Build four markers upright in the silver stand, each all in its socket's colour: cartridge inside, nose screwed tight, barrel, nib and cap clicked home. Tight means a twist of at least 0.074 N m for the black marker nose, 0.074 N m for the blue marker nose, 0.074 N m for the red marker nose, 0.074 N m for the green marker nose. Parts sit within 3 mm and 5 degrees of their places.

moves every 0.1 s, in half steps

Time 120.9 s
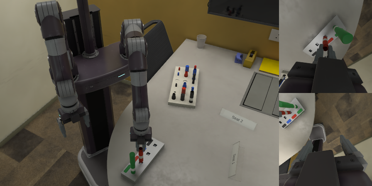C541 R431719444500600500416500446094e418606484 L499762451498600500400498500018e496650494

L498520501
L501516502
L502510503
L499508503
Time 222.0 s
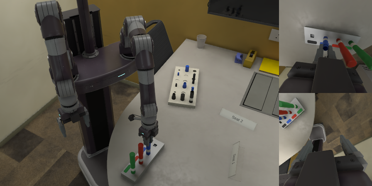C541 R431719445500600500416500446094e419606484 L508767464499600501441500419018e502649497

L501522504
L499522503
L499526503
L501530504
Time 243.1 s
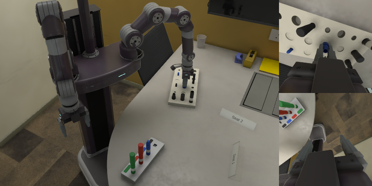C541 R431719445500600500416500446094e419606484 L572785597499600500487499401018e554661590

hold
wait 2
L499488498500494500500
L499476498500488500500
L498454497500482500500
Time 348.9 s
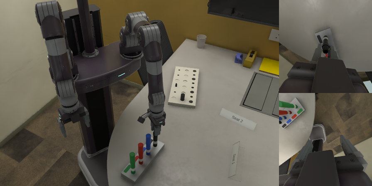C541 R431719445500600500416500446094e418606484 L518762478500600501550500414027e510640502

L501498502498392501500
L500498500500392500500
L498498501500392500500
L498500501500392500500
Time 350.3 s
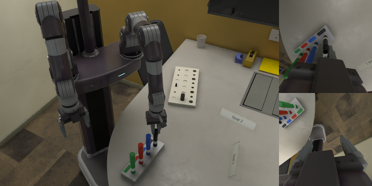C541 R431719444500600500416500446094e418606484 L518762478500600500599500513018e510640502

L500500500500524500500
L498502501500566500500
L499504503500596500500
L499504503500606500500
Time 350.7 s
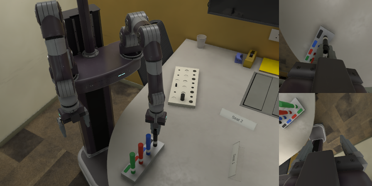C541 R431719445500600500416500446094e418606484 L518762478500600500593500464018e510640502

L499504503500608500500
L499504503500608500500
L499504503500610500500
L499504503500608500500
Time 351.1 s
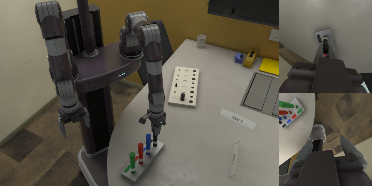C541 R431719444500600500416500446094e419607484 L518762478500600500540500408018e510640502

L499504503500608500500
L499504503500608500500
L499504503502608499500
L501504504502608499500
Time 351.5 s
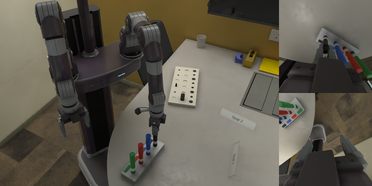C541 R431719444500600500416500446094e419607484 L518762477500600500464500407018e510640502

L501504504500608500500
L501504504500608500500
L501504504501608497500
L501504504501610497500
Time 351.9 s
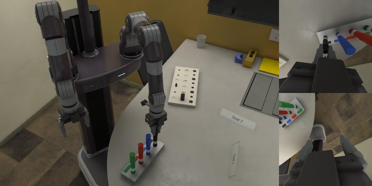C541 R431719444500600500416500446094e418606484 L518762478500600500408500460018e510640502

L501504504501610497500
L501504504499608498500
L501504504499608498500
L502504503501608497500
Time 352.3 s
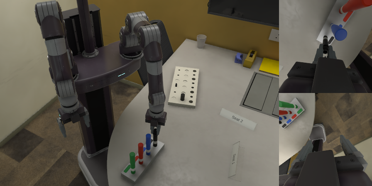C541 R431719445500600500416500446094e418606484 L518762478500600500407500536018e510640502

L502504503501608497500
L502502503499608498500
L502504503499608498500
L501504502499608498500
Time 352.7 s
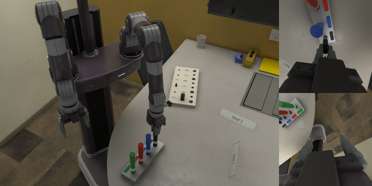C541 R431719444500600500416500446094e418607484 L518762478499600500460499592018e510640502

L501504502499610498500
L501504502499610498500
L501502502499608498500
L501504502499608498500
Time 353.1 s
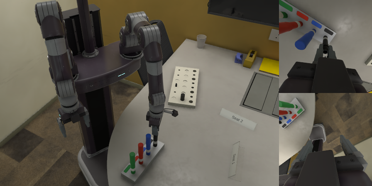C541 R431719445500600500416500446094e418607484 L518762478500600501537499593018e510641502

L501504502499608498500
L499502503499608498500
L499502503497584499500
L501502502498544501500
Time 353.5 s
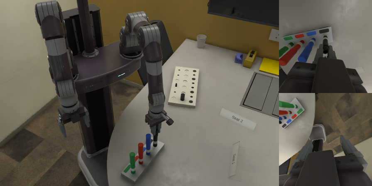C541 R431719444500600500416500446094e418607484 L518762478500600500586500551018e510641502

hold
hold
hold
L499500503499500498510
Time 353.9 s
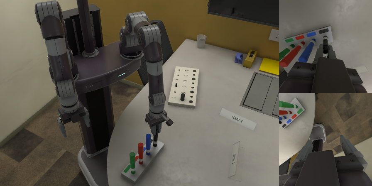C541 R431719445500600500416500446094e418606484 L518762478500600501587500549018e510641502

L499500503499492498509
L499498503497456499500
L499498503498416501500
L499498503500396500500
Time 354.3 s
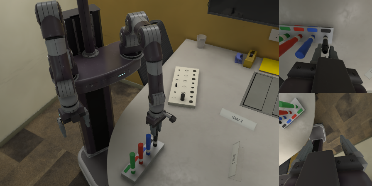C541 R431719444500600500416500446094e418606484 L518763478500600500561500579027e510640502

L498498501500392500500
L498498501500392500500
L501500502500394500500
L501500502500394500500
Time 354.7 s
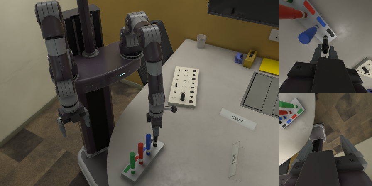C541 R431719444500600500416500446094e418606484 L518763478500600500487500599027e510641502

L499498503498392501500
L499498503498392501500
L499498503500392500500
L499498503500392500500
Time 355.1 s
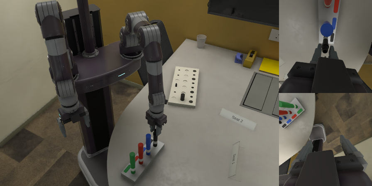C541 R431719445500600500416500446094e418606484 L518762478500600500420500561027e510640502

L498498501500394500500
L499500503500392500500
L499500503498392501500
L499498503498392501500
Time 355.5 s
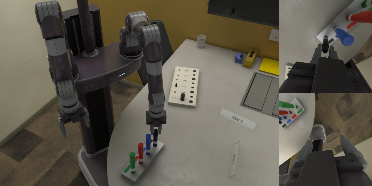C541 R431719444500600500416500446094e418606484 L518763478500600500401500487027e510641502

L501498502500392500500
L500498500500394500500
L498498501498394501500
L498498501498392501500
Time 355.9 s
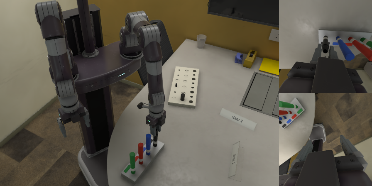C541 R431719444500600500416500446094e418606484 L518762478500600500439500421027e510641502

L501500502500392500500
L501500502500392500500
L499498503498392501500
L499498503498394501500
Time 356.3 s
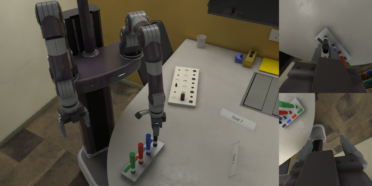C541 R431719444500600500416500446094e418606484 L518762478500600500514500401027e510641502

L499498503500394500500
L499498503500392500500
L500498500500392500500
L500500500498394501500
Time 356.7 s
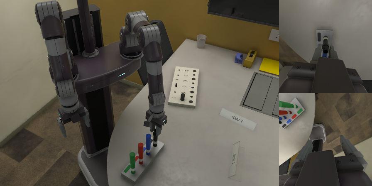C541 R431719445500600500416500446094e418606484 L518762478500600501580500440027e510641502

L499500503497394499500
L499498503500392500500
L499498503500400500500
L499498503500436500500
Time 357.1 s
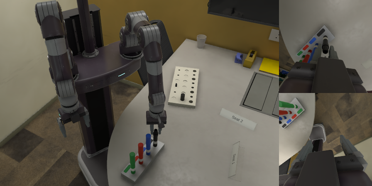C541 R431719445500600500416500446094e418606484 L518763478500600500600500508027e510641502

hold
L499498503500496500500
L501500502500500500473
hold
